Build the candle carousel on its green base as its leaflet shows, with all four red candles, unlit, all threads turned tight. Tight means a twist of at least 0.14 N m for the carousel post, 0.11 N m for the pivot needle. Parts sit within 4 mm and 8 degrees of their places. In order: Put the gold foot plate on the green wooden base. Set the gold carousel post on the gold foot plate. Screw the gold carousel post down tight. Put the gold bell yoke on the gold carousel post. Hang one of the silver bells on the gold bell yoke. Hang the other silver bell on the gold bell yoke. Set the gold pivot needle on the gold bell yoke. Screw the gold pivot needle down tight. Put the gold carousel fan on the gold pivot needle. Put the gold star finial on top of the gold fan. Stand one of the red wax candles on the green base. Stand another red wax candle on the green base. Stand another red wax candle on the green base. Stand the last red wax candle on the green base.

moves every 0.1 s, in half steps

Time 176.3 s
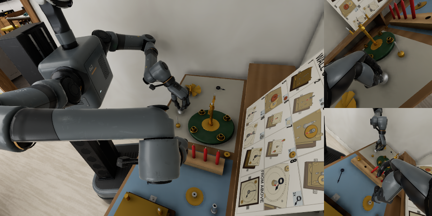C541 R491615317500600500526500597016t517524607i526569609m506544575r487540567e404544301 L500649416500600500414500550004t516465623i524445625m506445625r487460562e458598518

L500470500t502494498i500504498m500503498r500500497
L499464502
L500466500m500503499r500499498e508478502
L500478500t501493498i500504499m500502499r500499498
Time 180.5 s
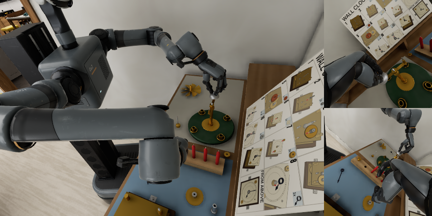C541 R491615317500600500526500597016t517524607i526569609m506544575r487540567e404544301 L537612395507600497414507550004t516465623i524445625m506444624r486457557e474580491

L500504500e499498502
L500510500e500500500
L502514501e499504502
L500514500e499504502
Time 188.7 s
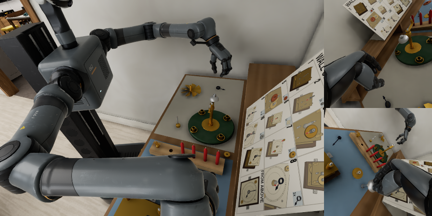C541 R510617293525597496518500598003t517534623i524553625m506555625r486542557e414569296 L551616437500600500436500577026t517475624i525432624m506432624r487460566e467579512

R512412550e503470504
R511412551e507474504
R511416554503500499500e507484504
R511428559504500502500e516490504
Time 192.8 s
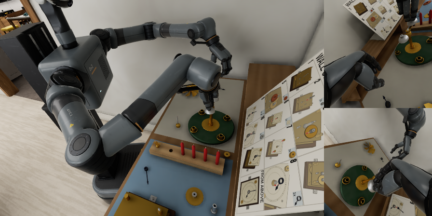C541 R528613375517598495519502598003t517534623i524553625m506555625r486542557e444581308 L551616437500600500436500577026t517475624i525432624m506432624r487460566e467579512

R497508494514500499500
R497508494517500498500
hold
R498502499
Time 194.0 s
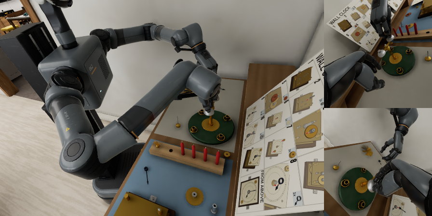C541 R527613375518598503519493598008t517532623i524555625m506557625r486542557e441583306 L530616420500600500446500584032t516477624i526429624m506429625r487460566e466580513

R497474496t500494500i501508500m500507499r500499502e501484498 L423514437499514502500
R495462488500506500500t500491500i501513500m500511500r500499505e491472491 L424514438499512502500
R486464463501518503500t500494500m500509500r500498506e469468478 L425520441500512500500
R477472437501528507500t500498500r500499506e448468469 L427522442500514500500e503510490
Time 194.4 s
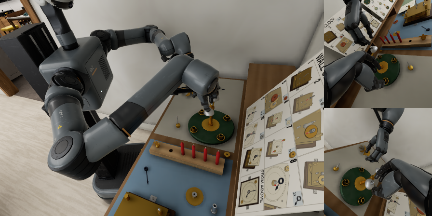C541 R525606369517599502528493596026t517524623i525567625m506567625r487540562e438578304 L513621406500600500455500589032t516477624i526429624m506429625r487460566e467583511

R472478426501534507500t500501500r500499505 L426528439500514500500e508516477
R471484425499534506500 L430534441500512500500
R471490423500534509500r500500502 L431538446499512502500
R475492425501534507500 L439536453499512502500
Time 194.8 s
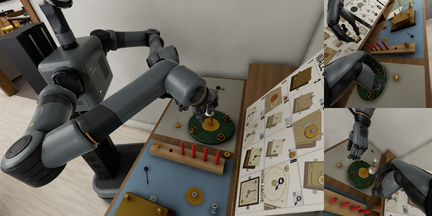C541 R518603352511599499552495585026t517525623i525568625m506568625r487540566e423569298 L497628394500600500464500593032t516477624i526429624m506429625r487460566e469587505

R473498424501534507500 L460540469500508500500
R471500423501534507500 L483540486
R472508426501534507500 L495526497
R473518428503536506500
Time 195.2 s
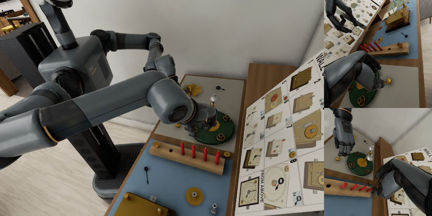C541 R512604335506600498573497569026t517526623i525568625m506568625r487540566e409554298 L493635391500600500466500594032t516477624i526429624m506429625r487460566e469592502

R475530429503536506500
R476540432503534506500
R477546433503534506500
R479544438502532505500
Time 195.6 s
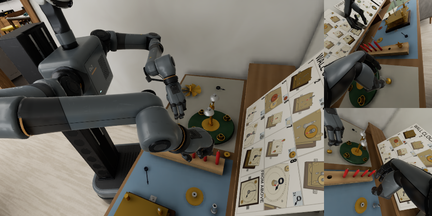C541 R507613320501600500588499547026t517526623i525568625m506568625r487540566e401541303 L494635391500600500466500594032t516477624i526429624m506429625r487460566e469592503

R486526463501518503500
R493508487500506500500
hold
hold
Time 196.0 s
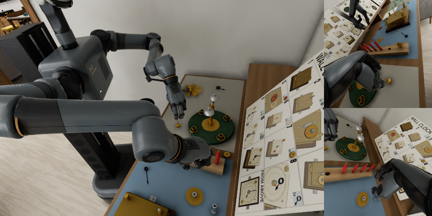C541 R506615317500600500591500542026t517526623i525568625m506568625r487540566e400539304 L494635391500600500466500594032t516477624i526429624m506429625r487460566e469592503

R501500503
hold
hold
hold
L502522501
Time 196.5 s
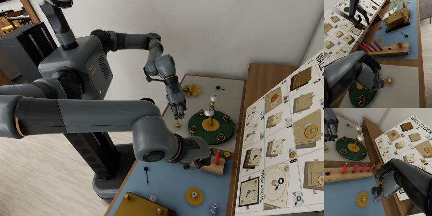C541 R506615317500600500591500542026t517526623i525568625m506568625r487540566e400539304 L494635391500600500466500594032t516477624i526429624m506429625r487460566e469592503

L504542502
L504550502
L501550503
L499550502
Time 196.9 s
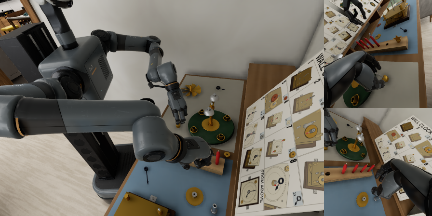C541 R506615317500600500591500542026t517526623i525568625m506568625r487540566e400539304 L494645391500600500466500594032t516477624i526429624m506429625r487460566e467597502

L498548499
L498536499
L500524500
hold
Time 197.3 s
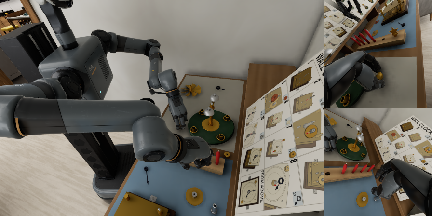C541 R506615317500600500591500542026t517526623i525568625m506568625r487540566e400539304 L494653391500600500466500594032t516477624i526429624m506429625r487460566e466601502

hold
L499500502
hold
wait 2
L500500500500498500500t500495500i500504500m500505500
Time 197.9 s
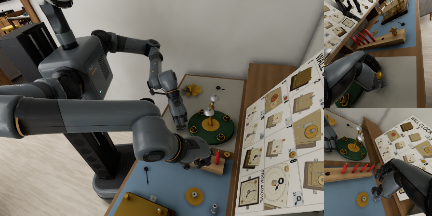C541 R506615317500600500591500542026t517526623i525568625m506568625r487540566e400539304 L494653391500600500466500594032t517477624i526429624m506429625r487460566e465601502

L500500500500496500500
L500500500t500495500i500504500m500505500
Lt500496500i500504500m500505500
Lt500496500i500504500m500505500
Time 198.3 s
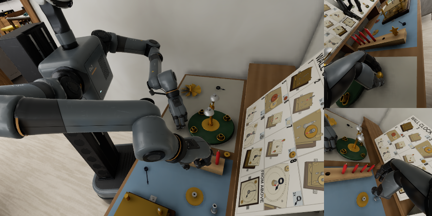C541 R506615317500600500591500542026t517526623i525568625m506568625r487540566e400539304 L494653391500600500464500593020t517472624i525434624m506436625r487460566e465602502

Lt500496500i500504500m500505500
Lt500495500i500504500m500503500
Lt500501500i500504501m500500499
Li500504500m500500499
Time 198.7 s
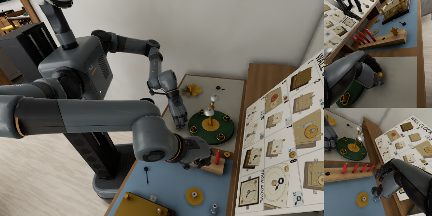C541 R506615317500600500591500542026t517526623i525568625m506568625r487540566e400539304 L494653391500600500464500593017t516471624i525438625m506437625r487460566e465601502

Lt501494498i500501499m500504498
Lt501488497i500502498m500506498r500499498
Lt501489498i500501499m500505499r500500497
L500494500t501490498i500503499r500500497
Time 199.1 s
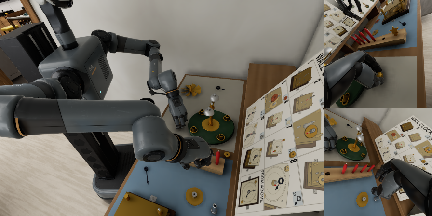C541 R506615317500600500591500542026t517526623i525568625m506568625r487540566e400539304 L494653391500600500464500593015t517469624i525438624m506438625r487460564e465602502

L500488500m500506498r500500497
L500480500i500504499r500500497
L500472500t500490498r500500497
L500466500t500490497r500500497e508478502
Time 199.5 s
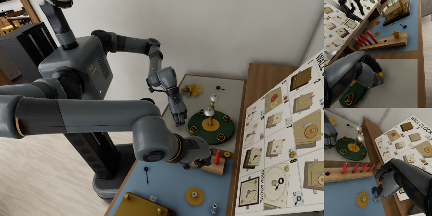C541 R506615317500600500591500542026t517526623i525568625m506568625r487540566e400539304 L494648391500600500464500593014t517469624i525438624m506438625r487460560e466600502

L500466500i500505499e508476502
L500478500r500499498
Lt500489497m500507497r500499498
hold
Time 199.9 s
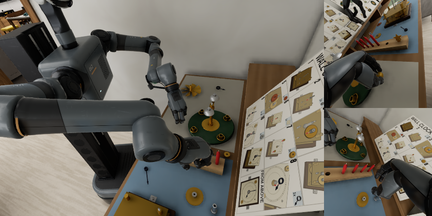C541 R506615317500600500591500542026t517526623i525568625m506568625r487540566e400539304 L494644391500600500464500593014t517469624i525438625m506438625r487459558e467597503

Lr500499499
hold
Re497510494 Lr500499499
Lt501488496i500505498
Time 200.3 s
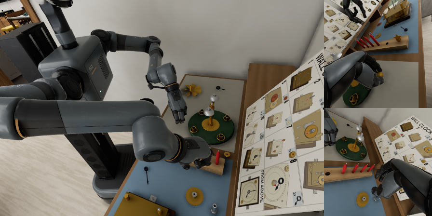C541 R506615317500600500591500542026t517526623i525568625m506568625r487540566e400539303 L494644391500600500464500593014t517469624i525438625m506439625r486458557e467597503

Re497512494
R502506517502506496500t500505500i500495500m500495500 L511482497500494500500m500508497
R508512548503518486500 L530450491500482500500t501488497
R507514558505522482500i500495500m500495500 L538438489500478500500
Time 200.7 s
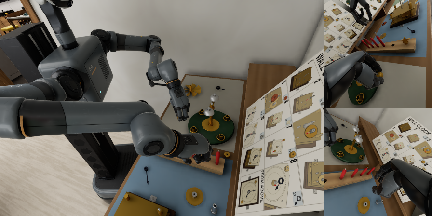C541 R507617323507600501594493534018t517530623i525564625m506564625r487540566e399539304 L498638390500600500456500590014t517469623i525438624m506439625r486458556e468595501

R504510550506516485500i500498500m500499500 L530452491499484497500
R506506535502514488500t500503499i500498499m500498499 L523464495499488497500
R502510533503512490500t500501500i500498500m500498500 L523466495500490500500
R500512537505510491500i500499500m500499500 L522468494500490500500
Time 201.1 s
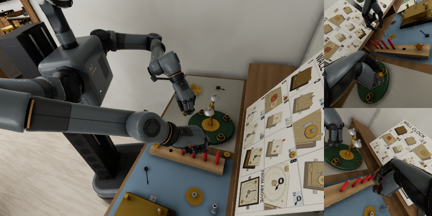C541 R508619332514599503596485524014t517532623i525562624m506562624r487540566e400534307 L504629389501600500448501585014t517469624i525438624m506439625r486458556e470591498

R502514538506510489500t501504499i500498499m500498499r500500499 L526468494499488497500
R505516541505512487500t500501500i500499500m500499500r500500501 L533464493501486498500
R506520544503514486500t500502500m500499500r500501500 L537462495501486498500
R507522549501516485500t500504499i500498500m500498499r500500498 L541462495501484498500
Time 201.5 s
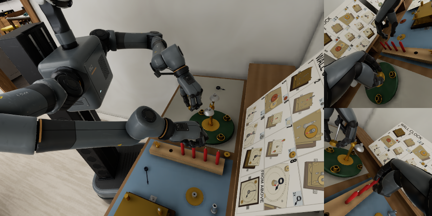C541 R509623341524597503596476514010t517533623i525561624m506560624r487541566e400545301 L511622387502600500440501580014t517469624i525438624m506439625r486458556e472587494

R509528562502520480500t500498500i500501500m500501500r500500501 L557456497499480497500
R513530573502524476500t500498501r500500501 L573450496499478497500
R515530577500526475500r500500501 L577452492500476500500e512462461
R517530578499528477500 L571464491501478498500
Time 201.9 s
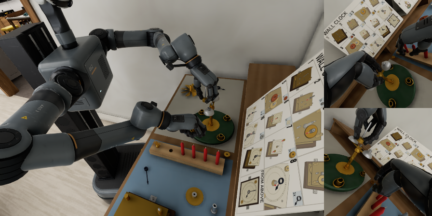C541 R513629357540592498592460496013t517532624i525562624m506561624r487540567e411561296 L527611386503600501427501568014t517469624i525438624m506439625r486458556e475581487

R517528578497528476500 L546494495499486497500
R517528578495526477500 L522516498499494497500
R517528578492526477500
R519528579492526477500
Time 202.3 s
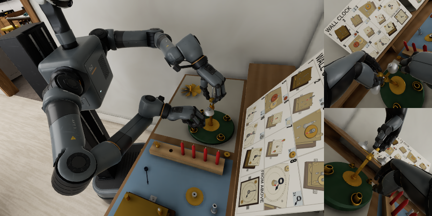C541 R517635373554583485581444480013t517532624i525562624m506561624r487540567e430592302 L532613385504600501424502565014t517469624i525438624m506439625r486457556e475580483

R519526579492526477500e581606590
R518528576494526478500e574586598
R518530571495524479500e558572598
R514532558495518484500e538554585
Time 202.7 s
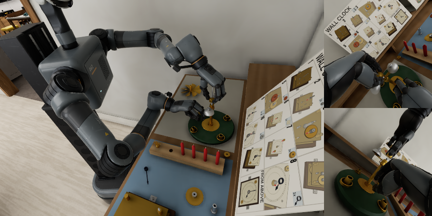C541 R522641389562573471566431469013t517532624i525562624m506561624r487540567e445612323 L532613385504600501424503565014t517469624i525438624m506439625r486457556e475580483

R505538532496510491500e516532550
R501538510 Lt500488497
R500522500
Ri500499500
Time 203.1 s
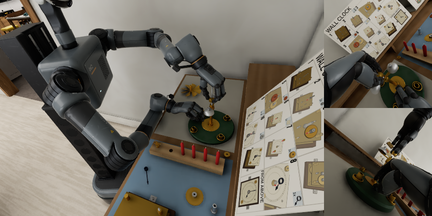C541 R522647391564570468563429468009t517536623i525562624m506561624r487540567e447617330 L531613385504600501424503565014t517469624i525438624m506439625r486457556e475580483

R501506498
Rt499495501
Rt499494501
Rt499493501
Rt499492502
Rt499491502
hold
Rt499490502
L503502499502500501500
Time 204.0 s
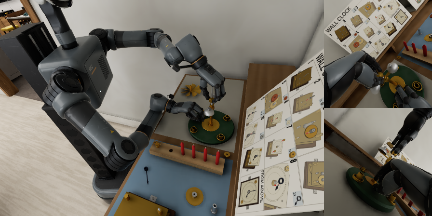C541 R522647391564570468563429468009t517536623i525561624m506561624r487540567e447617330 L531613385504600501424503565014t517469624i525438624m506439625r486458556e475580483

Rt499489502 L503508499504500500500
L504510497507500499500
Rt499488502 L504510497507500499500
Rt499488503 L503510499
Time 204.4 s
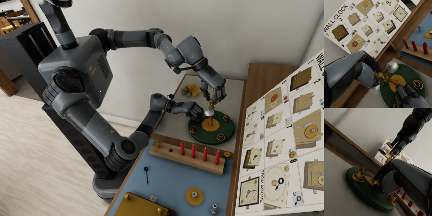C541 R522647391564570468563429468009t517535623i525561624m506561624r487540567e447617330 L532615385504600505424500565014t517469624i525438624m506439625r486457556e476580481

Rt499487503 L500508500
L500508500
Rt499486502
Lm500509496
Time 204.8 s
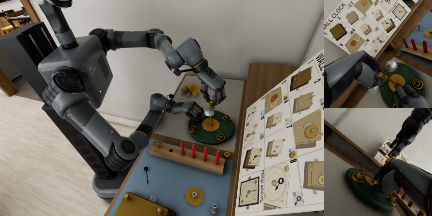C541 R522646391564570468563429468010t517535623i525561624m506561624r487540567e447617330 L532616385504600506424500565014t517469624i525438624m506439625r486457556e476580481

hold
Rt499486502
Rt499485503
L500502500500504500500
